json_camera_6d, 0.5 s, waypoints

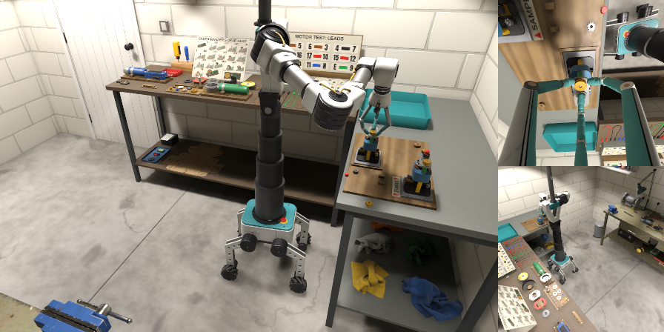R 525 -148 1386, 11 68 73, -59 -54 60, 30, tips 0 -21 199, 18 10 199, -19 11 199. Base. Camera 1658, -2 -84 -54
{"arm": {"position": [0.525, -0.148, 1.386], "rotation": [-0.800, 0.493, -0.341, -0.589, -0.543, 0.598], "gripper": 0.030, "thumb": [0.000, -0.021, 0.199], "index": [0.018, 0.010, 0.199], "middle": [-0.019, 0.011, 0.199]}, "base": [0.000, 0.000, 0.000]}

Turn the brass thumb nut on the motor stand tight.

{"arm": {"position": [0.525, -0.146, 1.386], "rotation": [0.308, 0.664, -0.681, -0.944, 0.303, -0.131], "gripper": 0.030, "thumb": [0.000, -0.021, 0.199], "index": [0.018, 0.010, 0.199], "middle": [-0.018, 0.011, 0.199]}, "base": [0.000, 0.000, 0.000]}
